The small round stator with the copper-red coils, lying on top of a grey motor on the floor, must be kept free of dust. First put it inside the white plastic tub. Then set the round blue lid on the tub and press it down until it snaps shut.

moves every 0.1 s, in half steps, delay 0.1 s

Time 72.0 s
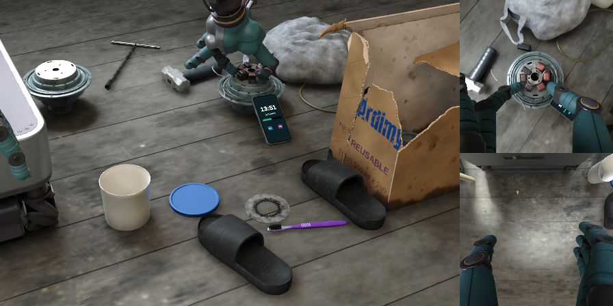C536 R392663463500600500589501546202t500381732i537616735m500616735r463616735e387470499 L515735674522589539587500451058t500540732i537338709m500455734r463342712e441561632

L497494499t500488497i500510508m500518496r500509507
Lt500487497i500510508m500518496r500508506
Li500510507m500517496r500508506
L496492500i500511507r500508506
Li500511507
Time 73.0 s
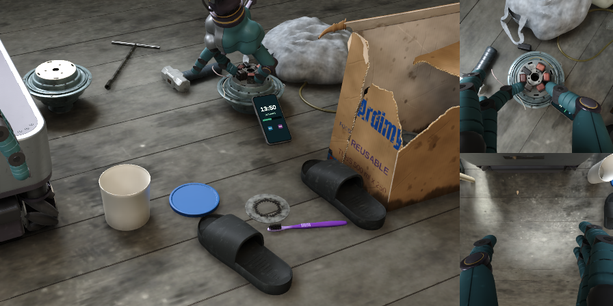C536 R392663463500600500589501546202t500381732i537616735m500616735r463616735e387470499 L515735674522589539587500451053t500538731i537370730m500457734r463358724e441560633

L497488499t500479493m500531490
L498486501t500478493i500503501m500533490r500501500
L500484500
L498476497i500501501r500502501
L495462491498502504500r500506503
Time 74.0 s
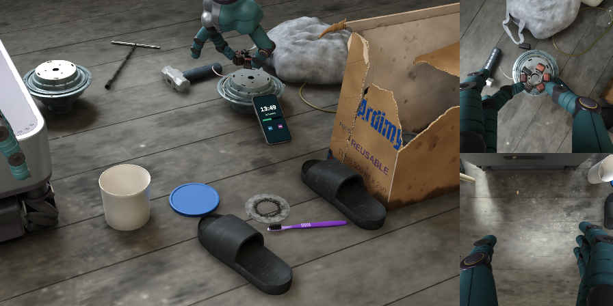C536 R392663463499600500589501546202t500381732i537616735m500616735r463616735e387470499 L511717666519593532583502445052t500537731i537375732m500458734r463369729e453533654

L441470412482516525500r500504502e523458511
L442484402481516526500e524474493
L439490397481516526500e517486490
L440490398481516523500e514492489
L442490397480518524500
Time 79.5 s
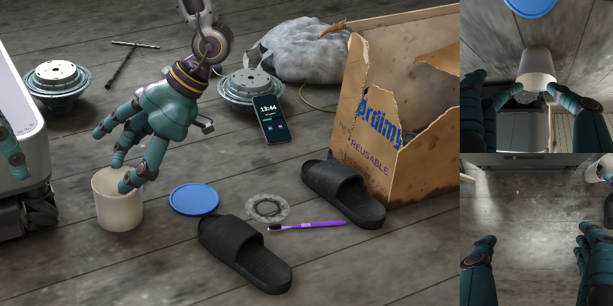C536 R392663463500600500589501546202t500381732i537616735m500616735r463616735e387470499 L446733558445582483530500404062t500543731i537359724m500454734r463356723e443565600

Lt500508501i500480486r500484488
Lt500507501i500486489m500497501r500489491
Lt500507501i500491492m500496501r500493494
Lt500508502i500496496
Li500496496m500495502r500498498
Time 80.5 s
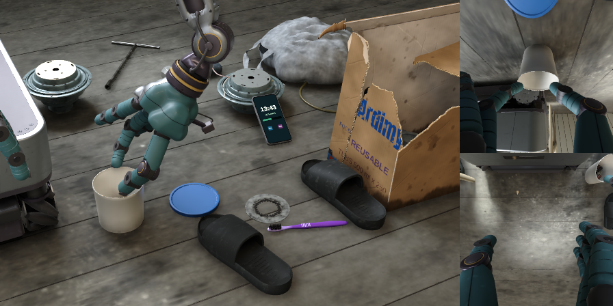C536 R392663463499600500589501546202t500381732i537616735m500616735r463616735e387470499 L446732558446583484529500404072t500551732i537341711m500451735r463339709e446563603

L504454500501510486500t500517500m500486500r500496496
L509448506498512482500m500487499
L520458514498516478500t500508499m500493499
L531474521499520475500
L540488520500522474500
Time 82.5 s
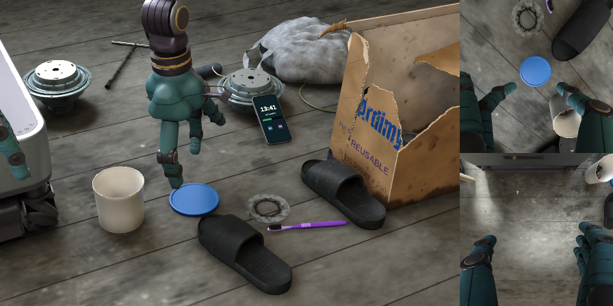C536 R392663463500600500589500546202t500381732i537616735m500616735r463616735e387470499 L480739575512599495471499404103t500567732i537341711m500436735r463339710e461546610

R497496499 L513520511500502488500
hold
R497498499
L500496500
hold
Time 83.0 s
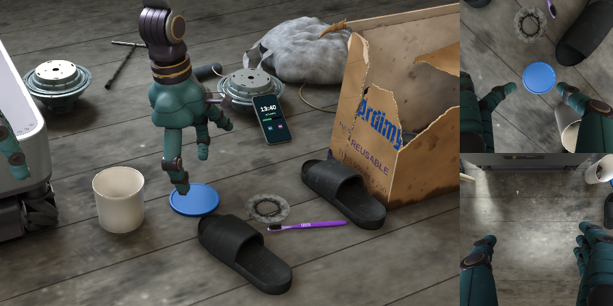C536 R392663463500600500589501546202t500381732i537616735m500616735r463616735e387470499 L482742576517598495470500405103t500567732i537341711m500436735r463339710e458550613

hold
hold
hold
hold
hold
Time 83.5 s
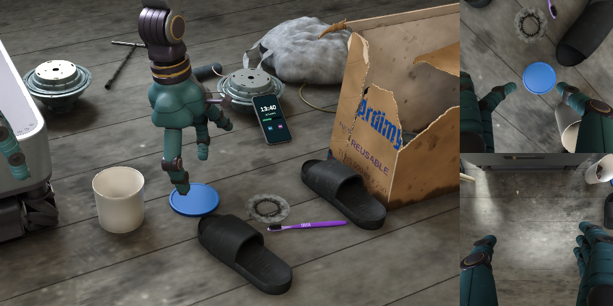C536 R392663463500600500589501546202t500381732i537616735m500616735r463616735e387470499 L482742576517598495470500405103t500567732i537341711m500436735r463339710e457550613

L501504497
L501514497
L500530496
L501540497500500500500
L501548495
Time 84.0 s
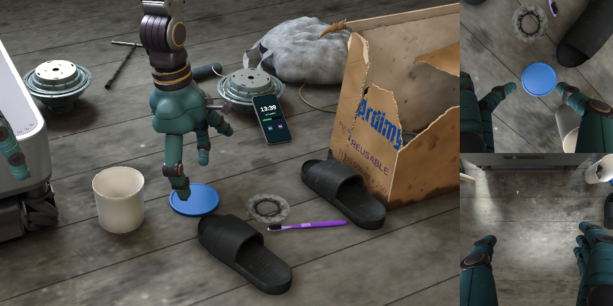C536 R392663463500600500589500546202t500381732i537616735m500616735r463616735e387470499 L482748575516598494470499405103t500567732i537341711m500436735r463339710e454555607

L502544496t500497500i500495496m500503500r500497497
L501534495502502499500t500495500m500505500
L501520495
L502508496t500495500m500505500
Lt500495500m500505500
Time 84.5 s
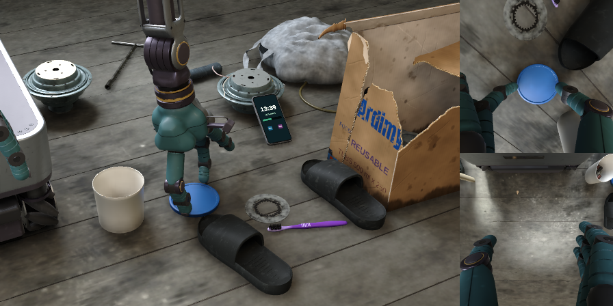C536 R392663463500600500589500546202t500381732i537616735m500616735r463616735e387470499 L483757574516599494470499405094t500562732i537336707m500440734r463341711e446563594

Lt500495500m500505500
Lt500495500
Lt500495500m500505500
Lt500501500m500505500
L497496502t500501500m500505500
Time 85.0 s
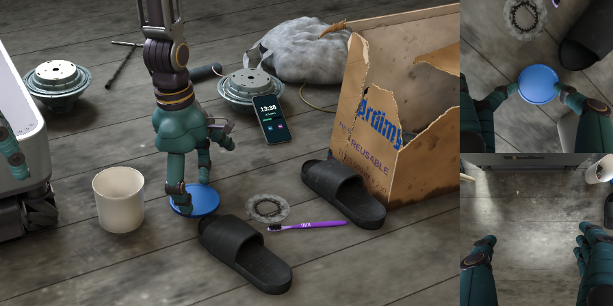C536 R392663463500600500589500546202t500381732i537616735m500616735r463616735e387470499 L483757574516599495469500405086t500559732i537336707m500445734r463341711e446563594

Lt500499500m500501500
Lt500494499i500502502m500507499r500497497
Lt500489499i500507506m500514498r500502502
Lt500486498i500510509m500520496r500507506
Li500511509r500510508
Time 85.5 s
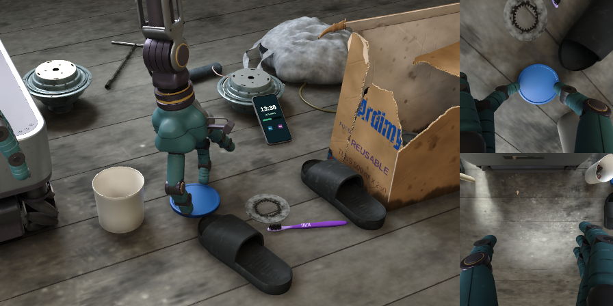C536 R392663463500600500589501546202t500381732i537616735m500616735r463616735e387470499 L484757574516599495470500405086t500559732i537342712m500445734r463344714e446563594

Li500510508r500510508
Li500510508r500508506
Li500511507r500506504
L497494502i500507505
L497490502
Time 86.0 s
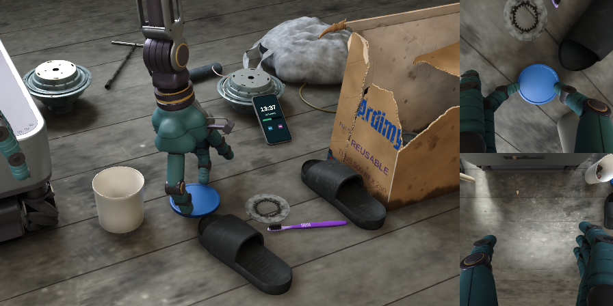C536 R392663463500600500589501546202t500381732i537616735m500616735r463616735e387470499 L483757574516599495470500405086t500559732i537361726m500445734r463357723e446563594

L497480502i500497498r500504502
R498496501 L497464502500502500500
L497442502498504501500r500505503
L498418501498506501500r500506503
L499404503498506501500e561422577
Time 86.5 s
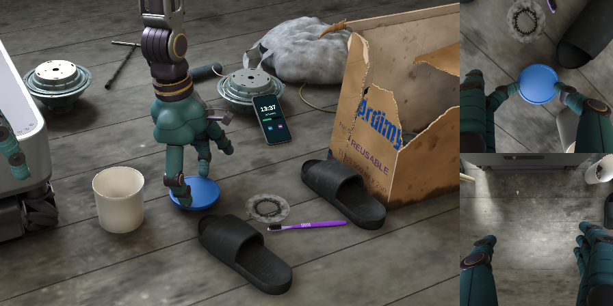C536 R392663463499600500589501546202t500381732i537616735m500616735r463616735e387470499 L484747574517598495467501406086t500559732i537361726m500445734r463363727e455554607

L497400502498508504500r500505502e557418566
L493402500498508504500r500505502e552420550
L489404493498508504500r500506503
L474422476498508504500r500506503
L459450452499508503500r500506502
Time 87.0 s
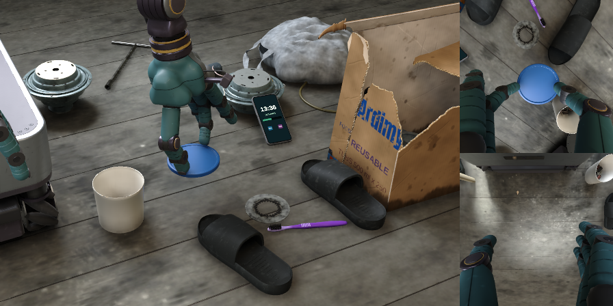C536 R392663463499600500589501546202t500381732i537616735m500616735r463616735e387470499 L482723572517598493461500408086t500559732i537361726m500445734r463372731e467534621

L444476431499508503500
L438490421499508503500
L440494424500506500500
L440494424500506500500
L450496437500506500500e493520465
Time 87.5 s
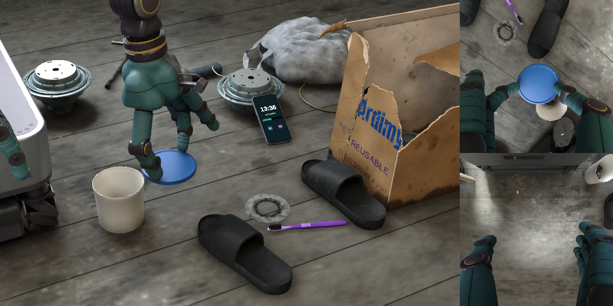C536 R392663463499600500589501546202t500381732i537616735m500616735r463616735e387470499 L467720554516598493456500410086t500559732i537361726m500445734r463376732e468536612

L466494455
L478496476
hold
hold
hold
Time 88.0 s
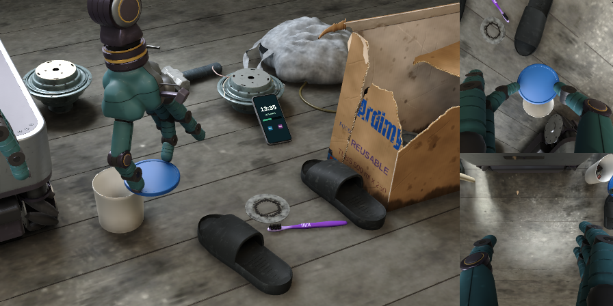C536 R392663463500600500589501546202t500381732i537616735m500616735r463616735e387470499 L462720548516598492454500411086t500559732i537361726m500445734r463376732e467538608

hold
L492502502502502508500t500480497m500528494r500499500
L483506506505502516500t500479496m500530493
L476508507509500523500m500531493
L470510512511500526500r500501500
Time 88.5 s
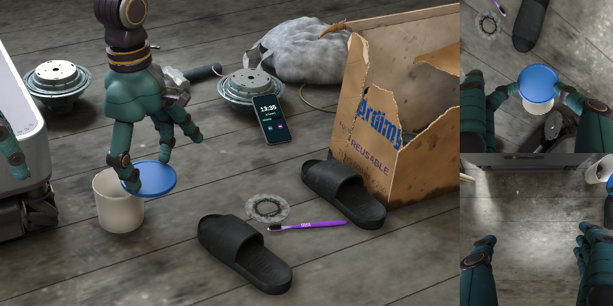C536 R392663463500600500589501546202t500381732i537616735m500616735r463616735e387470499 L459722549507600495454499411086t500559732i537361726m500445735r463375732e469535602

L470508509511500526500
L471508511510500524500e505486408
L471508511511500522500e495502438
L467510511508500516500
L467510511505500509500
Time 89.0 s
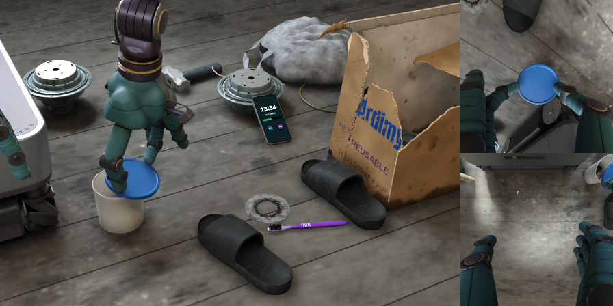C536 R392663463500600500589501546202t500381732i537616735m500616735r463616735e387470499 L452725552488599502455496411086t500559732i537361726m500445735r463376732e470533586

L470506512
L472502512
L478498511
L481498511
L485498509
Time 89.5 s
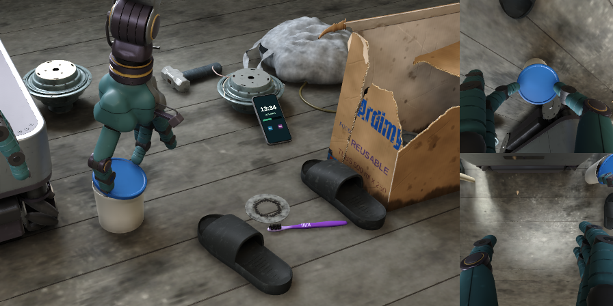C536 R392663463500600500589500546202t500381732i537616735m500616735r463616735e387470499 L446727555487599503455497411086t500559732i537361726m500445735r463376732e469535586

L486496508
L488498507500502496500e498504501
L488500507496502490500e494510518
L485504507493500485500e487522552
L485504507490498483500
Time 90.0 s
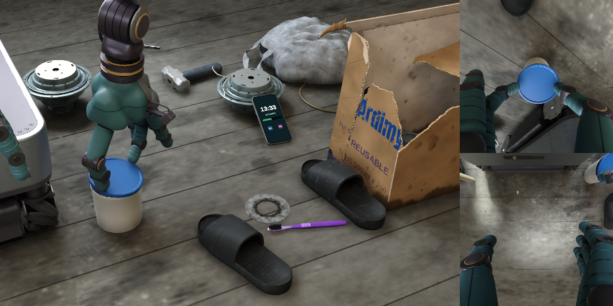C536 R392663463500600500589500546202t500381732i537616735m500616735r463616735e387470499 L443728557492600501454498411086t500559732i537361726m500445735r463376732e468537591

L485506507489498481500
L487508506487500480500
L489508505487500480500
L489508505486498478500
L490508506487498480500
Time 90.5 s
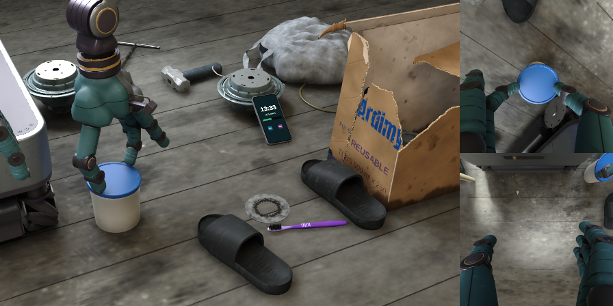C536 R392663463499600500589500546202t500381732i537616735m500616735r463616735e387470499 L441730558508599493453498412086t500559732i537361726m500445735r463376732e459547613

L492510502
L498514501
L500520500
L500526500497500499500t500478496
L500530500
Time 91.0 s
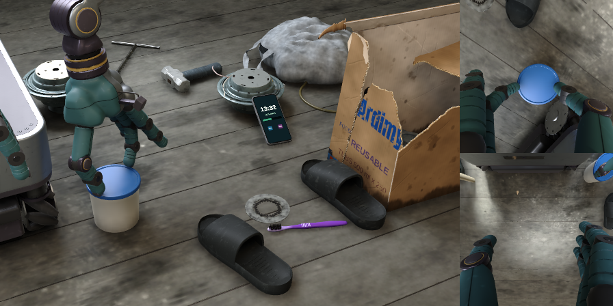C536 R392663463500600500589500546202t500381732i537616735m500616735r463616735e387470499 L440732558515598491453499412086t500559732i537361726m500445733r463376732e454552619

L501534502
L501534502
L501532502
L501524502
L500514500
